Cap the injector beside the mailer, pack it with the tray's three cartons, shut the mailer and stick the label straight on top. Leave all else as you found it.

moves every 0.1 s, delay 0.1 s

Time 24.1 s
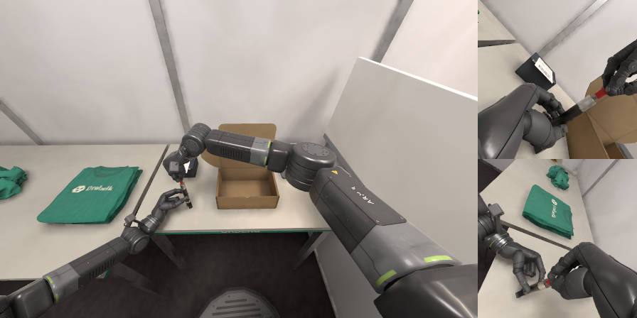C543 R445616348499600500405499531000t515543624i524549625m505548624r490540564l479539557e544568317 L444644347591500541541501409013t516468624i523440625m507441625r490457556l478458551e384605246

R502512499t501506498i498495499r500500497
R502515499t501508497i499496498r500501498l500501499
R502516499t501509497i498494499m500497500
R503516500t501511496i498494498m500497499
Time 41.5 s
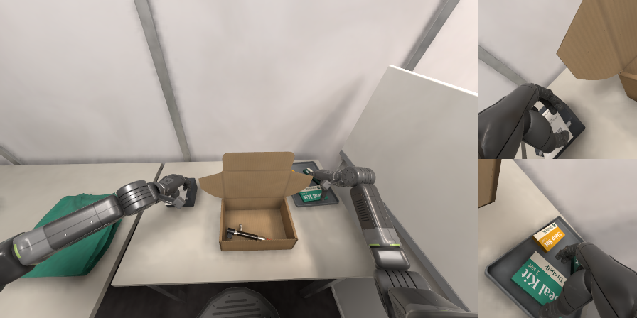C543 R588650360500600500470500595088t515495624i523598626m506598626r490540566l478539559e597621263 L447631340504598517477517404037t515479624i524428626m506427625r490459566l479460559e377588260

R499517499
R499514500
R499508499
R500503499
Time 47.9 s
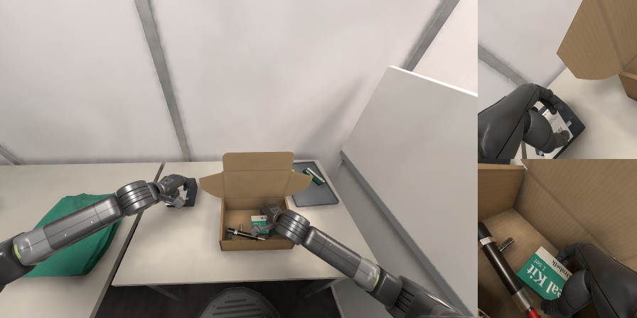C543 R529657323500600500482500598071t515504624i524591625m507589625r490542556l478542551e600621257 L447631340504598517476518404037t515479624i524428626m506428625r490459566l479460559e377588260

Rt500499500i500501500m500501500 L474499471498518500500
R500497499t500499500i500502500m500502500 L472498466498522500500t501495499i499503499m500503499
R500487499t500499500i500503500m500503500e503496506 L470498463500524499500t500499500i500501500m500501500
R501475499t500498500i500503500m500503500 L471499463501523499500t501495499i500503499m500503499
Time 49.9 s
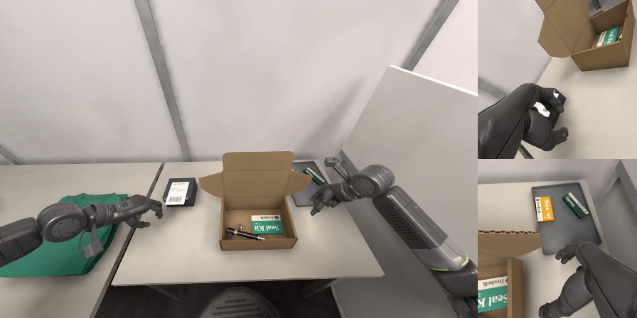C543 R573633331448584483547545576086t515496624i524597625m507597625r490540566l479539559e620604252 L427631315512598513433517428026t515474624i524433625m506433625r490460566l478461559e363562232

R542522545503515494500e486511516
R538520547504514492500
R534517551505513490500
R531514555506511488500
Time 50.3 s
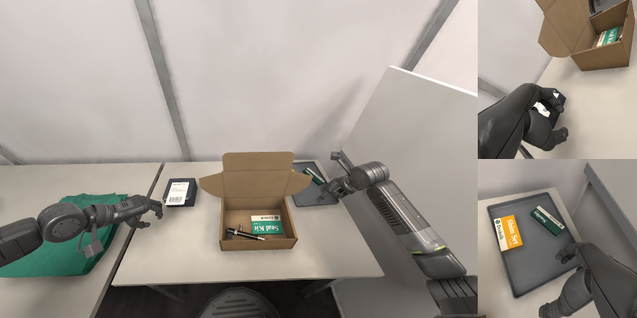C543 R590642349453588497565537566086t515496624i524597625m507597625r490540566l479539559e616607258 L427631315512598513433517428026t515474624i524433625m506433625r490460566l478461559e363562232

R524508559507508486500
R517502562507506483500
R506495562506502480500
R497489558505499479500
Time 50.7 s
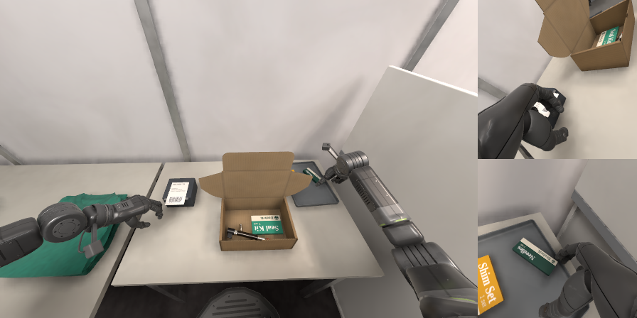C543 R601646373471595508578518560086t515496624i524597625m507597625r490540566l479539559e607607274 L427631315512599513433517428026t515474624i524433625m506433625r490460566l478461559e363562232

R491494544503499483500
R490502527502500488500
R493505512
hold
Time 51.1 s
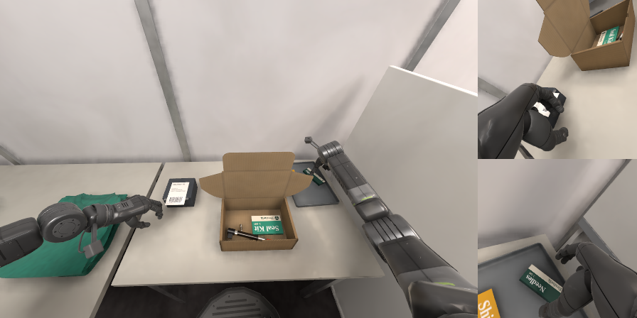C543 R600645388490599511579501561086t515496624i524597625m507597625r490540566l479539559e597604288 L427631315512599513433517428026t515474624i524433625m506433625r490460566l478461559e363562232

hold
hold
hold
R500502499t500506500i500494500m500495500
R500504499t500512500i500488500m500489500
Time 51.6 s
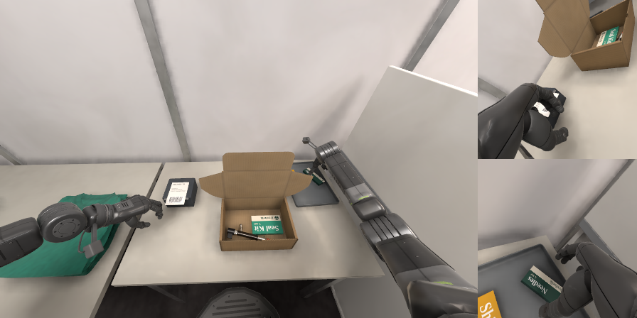C543 R599646389491599512579500561086t515496624i524597625m507597625r490540566l479539559e595604289 L427631315512598513433517428026t515474624i524433625m506433625r490460566l478461559e363562232

R500505499t500513500i500487500m500488500
R500505499t500511500i500489500m500488500
R500505498500499500500t500505500i500497500m500498500
R500506498t500501500i500498500m500499500
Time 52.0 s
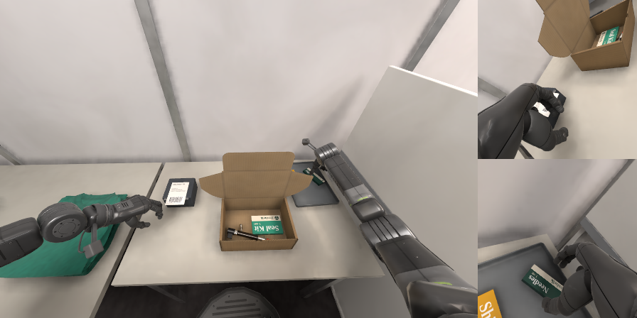C543 R599648389491599512579500561060t515509624i524584625m507584625r490540566l479539559e595605289 L427631315512598513433517428026t515474624i524433625m506433625r490460566l478461559e363562232

R500506498m500499500
R500508499t500504500i500497500m500496499r500500499
R500511499t500502500i500498500m500498500r500500501
R500513499t500504500i500498500m500499500r500499500
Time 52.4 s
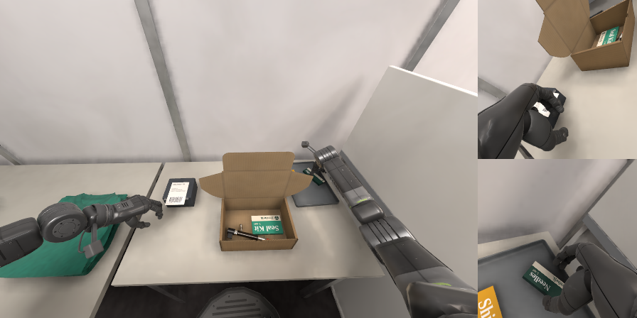C543 R599651388491599511579500562056t515511624i524582625m507582625r490540566l479539559e595606288 L427631315512598513433517428026t515474624i524433625m506433625r490460566l478461559e363562232

R500513499t500501500r500500501
R500512500t499500500
R500507500t500499500
hold
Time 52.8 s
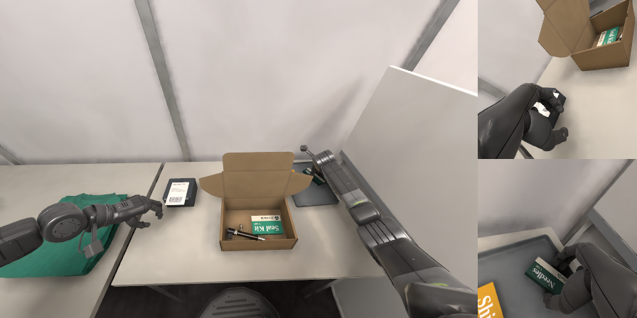C543 R599656388491599512579500562051t515514624i524580625m507580625r490540566l479539559e593607288 L427631315512598513433517428026t515474624i524433625m506433625r490460566l478461559e363562232

hold
R501503499
L501499500
R501501499
R500499499m499500501
R500498499
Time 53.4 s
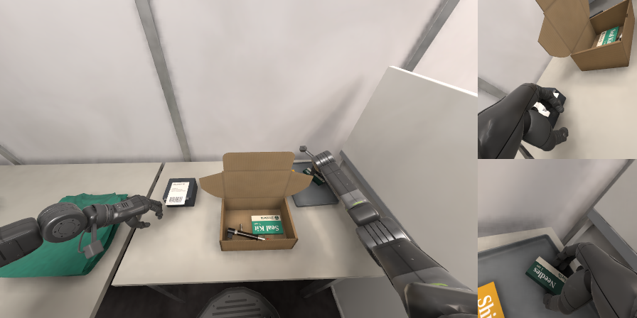C543 R599656388492599512579499562052t515513624i524580625m507581625r490540566l479539559e594607288 L427631315512598513433517428026t515474624i524433625m506433625r490460566l478461559e363562232

R499499500
R499500500
R499502499
R500503499
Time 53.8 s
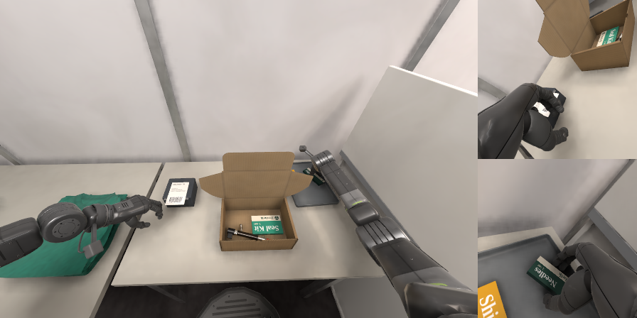C543 R598656388491599512579500562052t515513624i524580625m506580626r490540566l479539559e593607288 L427631315512598513433517428026t515474624i524433625m506433625r490460566l478461559e363562232

hold
hold
Rt500503500i500497500m500496499
Rt500505500i500495500m500494499
Rm500495500
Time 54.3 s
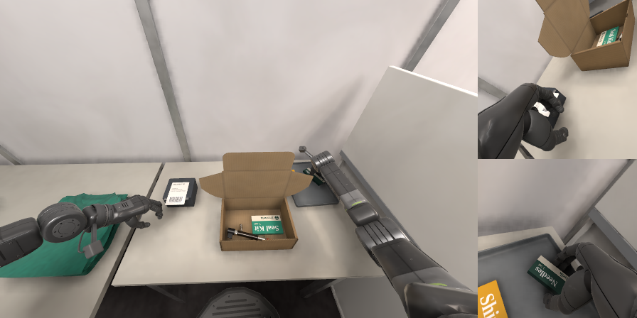C543 R598657388492599512579499562049t515514624i524578625m506578625r490540566l479539559e593607288 L427631315512598513433517428026t515474624i524433625m506433625r490460566l478461559e363562232

Rt500504500i500495500m500496500
Rt500504500i500495500m500496500
Rt500504500i500495500m500495500
Rt500499500i500501500
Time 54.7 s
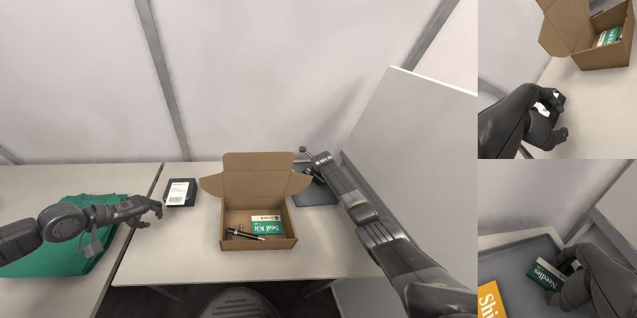C543 R598657388492599512579499562040t515519624i524573625m506573625r490540566l479539559e593607288 L427631315512598513433517428026t515474624i524433625m506433625r490460566l478461559e363562232

Ri500501500m500496501
Rm500496501
Rm500495500
Rt500503500i500499500m500499500
Rt500509499i499497500m500498499r500500498l500501499
Rt501513498i499495499m500497498r500500497l501500497
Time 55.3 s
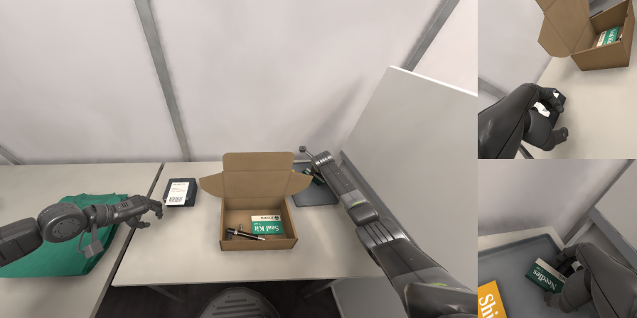C543 R598657388492599512579499562040t515517624i524574625m506569625r490540566l479539559e593607288 L427631315512598513433517428026t515474624i524433625m506433625r490460566l478461559e363562232

Rt501513498i499495499m500496498
R500498500i500494499m500494498r500500497l501501497
R500487500t500511498m500493499r500500497l501500497
R500475499t500509498i500495499m500494499e509493501
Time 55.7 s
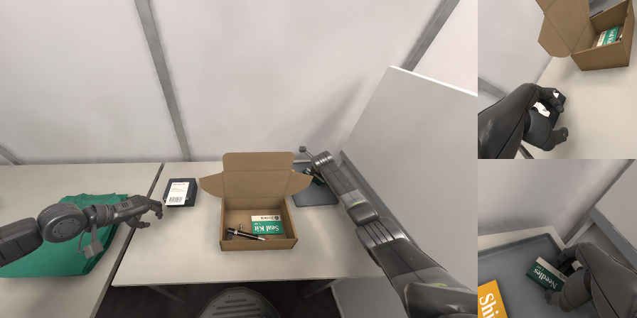C543 R598657388491599511579500562036t515520624i523572625m506570625r490540563l479539556e593607288 L427631315512598513433517428026t515474624i524433625m506433625r490460566l478461559e363562232

R500468494501498501500t500508499i499496499m500495499r500500497l500500498
R499470484501495502500l500501498
R496482465501493504500t500510499r500501497
R492495449501493506500t501511498m500494498l500501498
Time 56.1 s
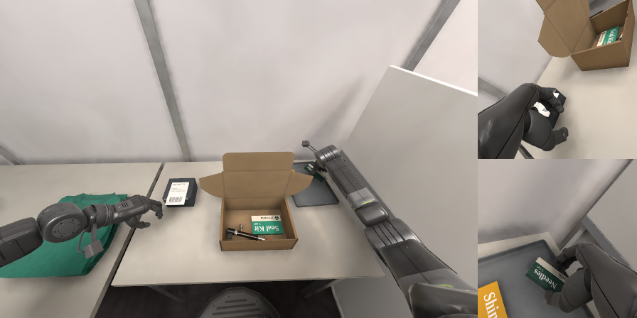C543 R597646385490599512577500564036t515519624i523572625m506569625r490540560l479540553e599606285 L427631315512598513433517428026t515474624i524433625m506433625r490460566l478461559e363562232

R488499439498493506500t501512498i500495499r500501498
R485495437495493506500l500501499e530499455
R482489440492494505500r499501499e527492465
R480484443490494504500r499501499l500501499
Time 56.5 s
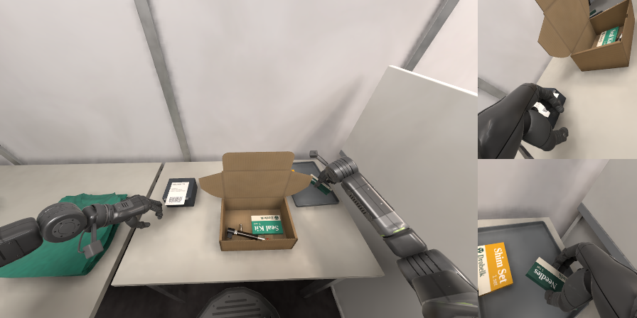C543 R592644363482598509570507571036t515520624i524572625m507569625r491541557l479541552e610608267 L427631315512598513433517428026t515474624i524433625m506433625r490460566l478461559e363562232

R477477446489493503500
R475473450488491503500
R472469455488489503500r500501499
R468466458489486503500e508487505
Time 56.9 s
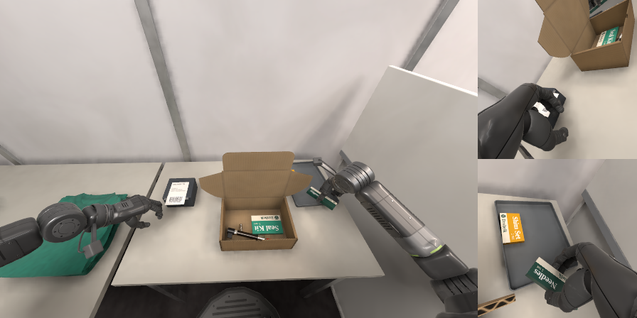C543 R583636341477597494563519576036t515520624i524572625m507569625r490542557l478542551e618604259 L427631315512598513433517428026t515474624i524433625m506433625r490460566l478461559e363562232

R462464464493483503500e512476511
R459467469496480502500e512473516
R457474476500478502500e503485517
R456482483504477502500
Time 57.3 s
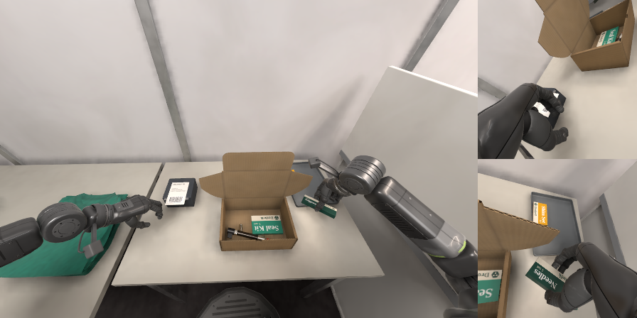C543 R569623325478595479544529585036t515520624i524572625m507569625r490543556l478542551e623596262 L427631315512598513433517428026t515474624i524433625m506433625r490460566l478461559e363562232

R457490491508477502500
R459498495510477501500
R459506499512478501500
R459512502513479501500
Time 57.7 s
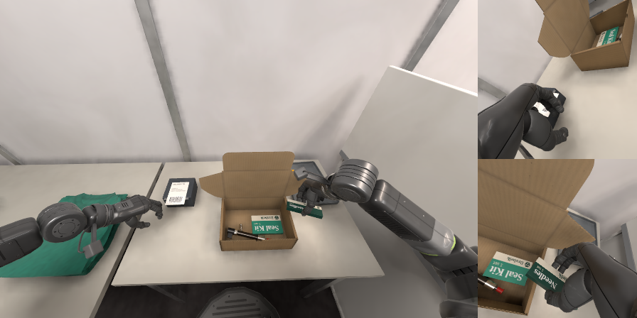C543 R552618320483597482514520597036t515520624i524572625m507569625r490543556l478542551e619598267 L427631315512598513433517428026t515474624i524433625m506433625r490460566l478461559e363562232

R458519504513482500500t501511498i499496499m499494498
R458523506511484500500t501512498
R465522506508489501500
R475517505504494501500i500495500
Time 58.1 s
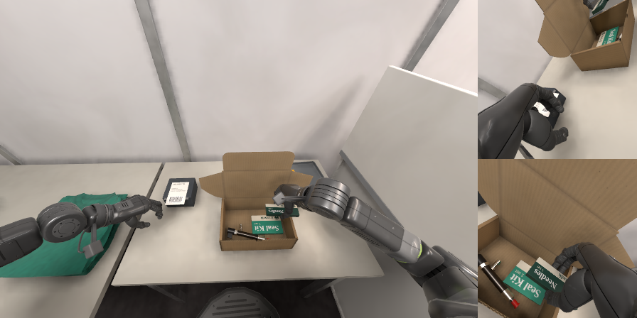C543 R535625321487599495487504599036t515520624i523572625m506569625r490543556l478542551e611606269 L427631315512598513433517428026t515474624i524433625m506433625r490460566l478461559e363562232

R487510503
Rt501510498i500496499
R501499501500500500500t501508499i500497499m500496499
hold
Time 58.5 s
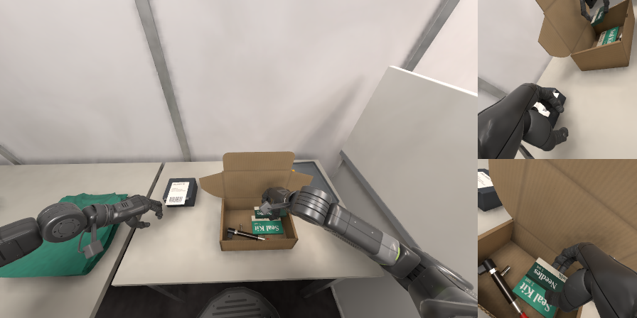C543 R528630323486599497482500598036t515520624i524572625m506569625r490543556l478542551e607610270 L427631315512598513433517428026t515474624i524433625m506433625r490460566l478461559e363562232

R501499500l500500501
R501507499
R501519499500501500500
R501531499500502500500
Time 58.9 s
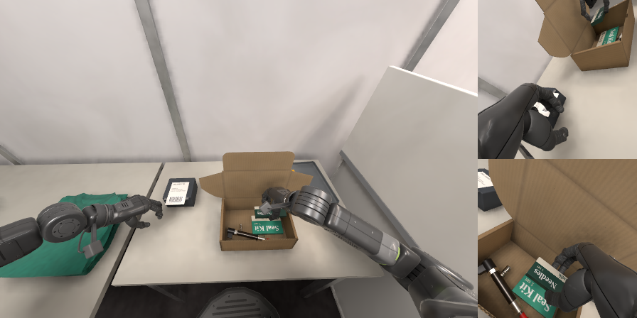C543 R528631323486599497482500598036t515520624i524572625m506570625r490543556l478542551e607610270 L427631315512598513433517428026t515474624i524433625m506433625r490460566l478461559e363562232

R501539499
R501540499
R501534500
R501525500t500510498i499496499m500495498
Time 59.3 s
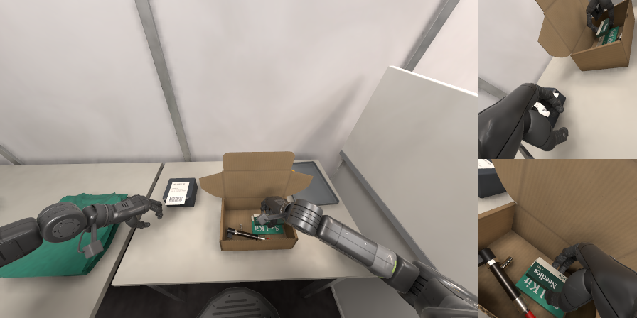C543 R528645322486599497483500599036t515520624i524572625m506570625r490543556l478542551e607614263 L427631315512598513433517428026t515474624i524433625m506433625r490460566l478461559e363562232

R501518501t500508499i500497500m500495499
R500510501
Ri500497500
hold
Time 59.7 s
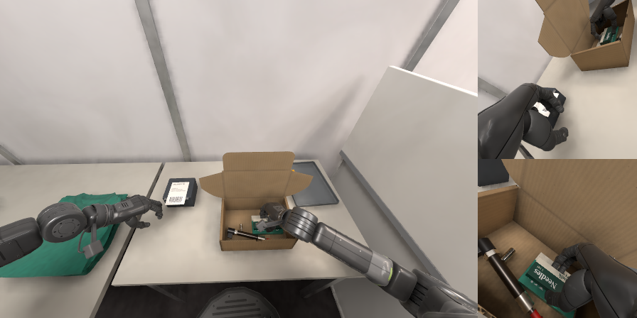C543 R528653323487599498483500599037t515520624i524572625m506570626r490543556l478542551e607615260 L427631315512598513433517428026t515474624i524433625m506433625r490460566l478461559e363562232

R501499500
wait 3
Rt500504499i500498499m500498499
Rt500501500i500499500m500499500
Rt500499500i500501500m500501500
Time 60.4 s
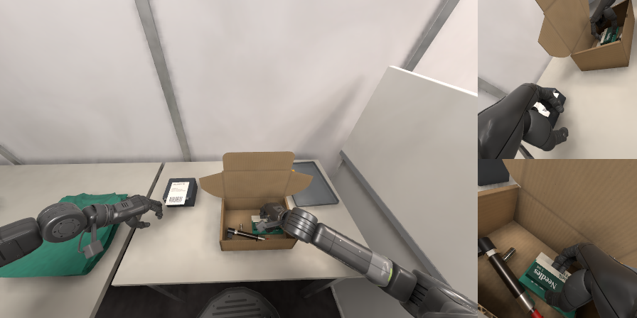C543 R528653322486599498483500599037t515519625i524572625m506570626r490543556l478542551e607615259 L427631315512598513433517428026t515474624i524433625m506433625r490460566l478461559e363562232

Rt500499500i500502500m500502500
Rt500498500i500503500m500503500
Rt500497500i500503500m500503500
Rt500493500i500508500m500510500r500500503l501498502
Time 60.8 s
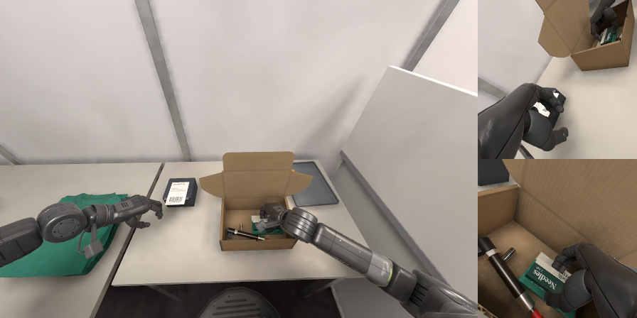C543 R528653322486599498483500599041t515517625i524574625m506572626r490543556l478542551e607615259 L427631315512598513433517428026t515474624i524433625m506433625r490460566l478461559e363562232

Rt500488500i500513500m500515500r500499504l500499503
Rt500485500i500516500m500518500r500498507l501498506
Rt500483500i500517500m500518499
Rt500483498i500517499m500517499r500501503l500500503
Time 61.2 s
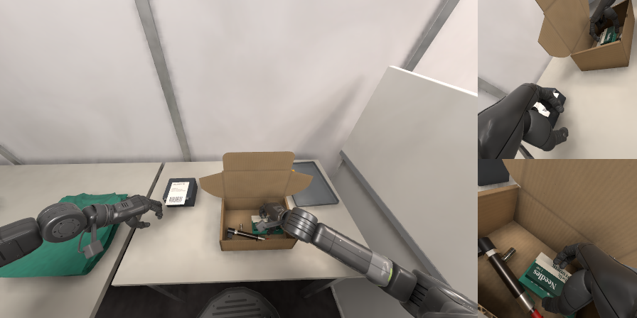C543 R528653322486599498483500599066t515506625i524587626m506587626r490541560l478540555e607615260 L427631315512598513433517428026t515474624i524433625m506433625r490460566l478461559e363562232

Rt500487498i499513499m500514499r500500502l500500502
Rm500509500r500500502l500500502
hold
hold
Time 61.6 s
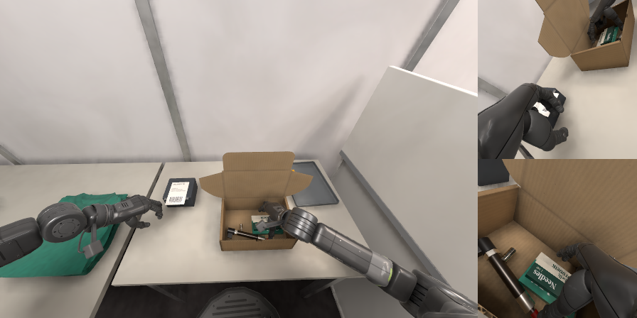C543 R528653322486599498483500599096t515488623i524605624m506605625r490541564l478539558e607615260 L427631315512598513433517428026t515474624i524433625m506433625r490460566l478461559e363562232

Rr500499501
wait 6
R501493500e503496504
R501481500
R501469500500502501500
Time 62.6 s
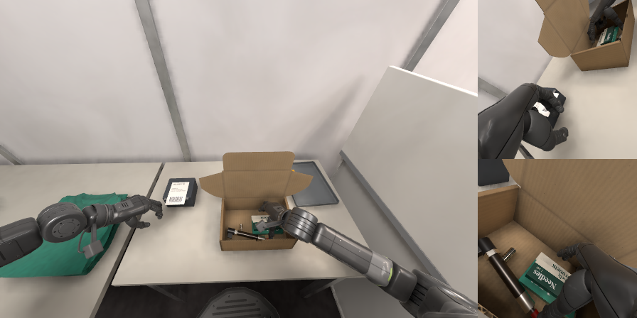C543 R528653322486599498483500599096t515487623i523605624m506607625r490540566l478539559e607615260 L427631315512598513433517428026t515474624i524433625m506433625r490460566l478461559e363562232

R502462498498507501500
R504462495495513502500
R507465494493518503500
R511470494492521505500
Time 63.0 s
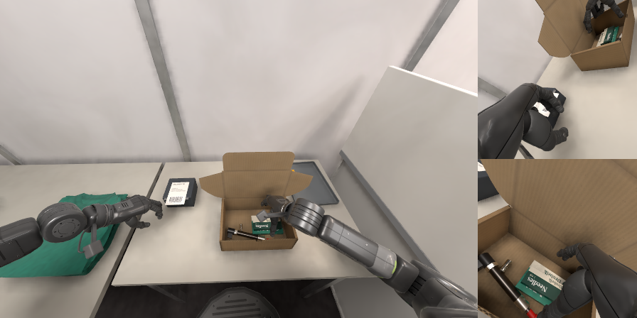C543 R528639321485599496492502600096t515487623i523605624m506607625r490540566l478539559e606614265 L427631315512598513433517428026t515474624i524433625m506433625r490460566l478461559e363562232

R514476495492522506500
R517481497491523507500
R521485498491523508500
R524490500491522509500e510494495
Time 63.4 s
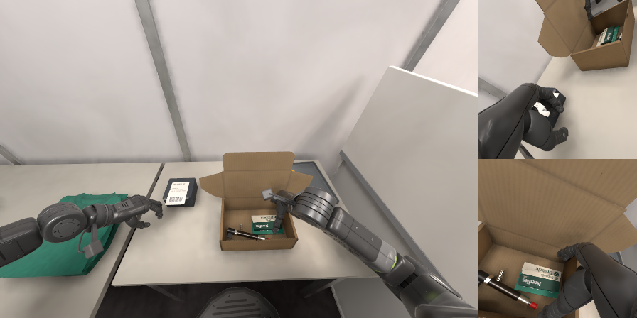C543 R533628319474596492522514597096t515487623i523605624m506607625r490540566l478539559e603616267 L427631315512598513433517428026t515474624i524433625m506433625r490460566l478461559e363562232

R527494502492521510500e524484493
R532497505493520511500e534476488
R536502508493520513500e533478478
R541507514494519514500
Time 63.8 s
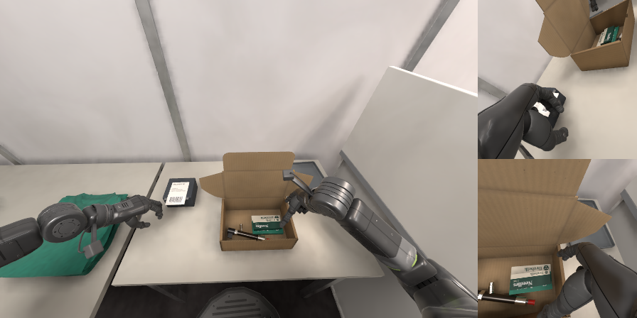C543 R543625319458591491547529584096t515487623i523605624m506607625r490540566l478539559e611610264 L427631315512598513433517428026t515474624i524433625m506433625r490460566l478461559e363562232

R546513521495517515500
R549519529497513514500
R549522536500508512500
R544523543504501509500
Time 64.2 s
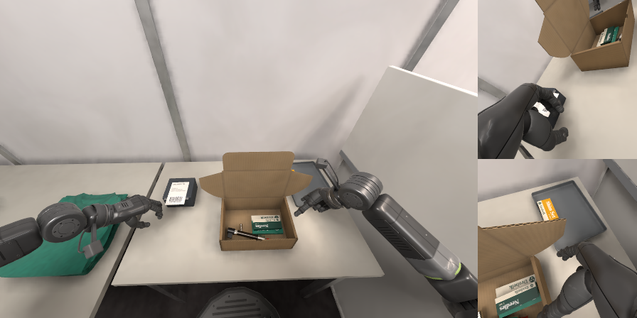C543 R560630328439580497557546568096t515487623i523605624m506607625r490540566l478539559e619605251 L427631315512598513433517428026t515474624i524433625m506433625r490460566l478461559e363562232

R538523549507494505500
R529520553509489500500
R519515554511484495500
R510510553512481492500
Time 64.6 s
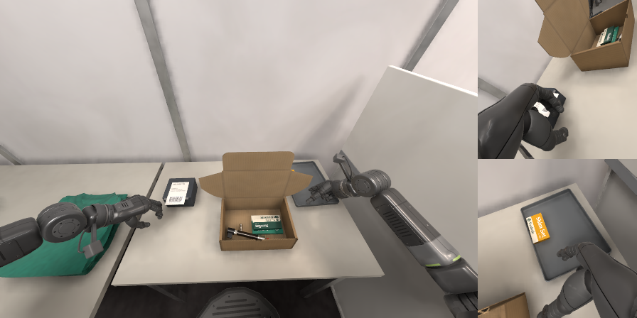C543 R576638346433574499549545575096t515487623i523605624m506607625r490540566l478539559e618606253 L427631315512598513433517428026t515474624i524433625m506433625r490460566l478461559e363562232

R502506548512480489500
R496503544512480488500
R492500539512481487500
R489497536512481486500
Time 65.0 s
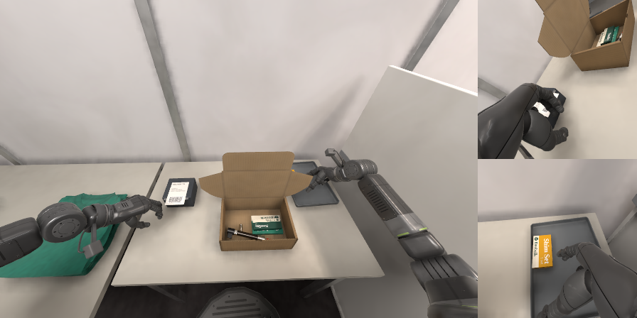C543 R579642365443582495531528591096t515487623i523605624m506607625r490540566l478539559e612606268 L427631315512599513433517428026t515474624i524433625m506433625r490460566l478461559e363562232

R486496533512481485500
R485496530511482485500
R484497528511484486500
R486502522509487488500
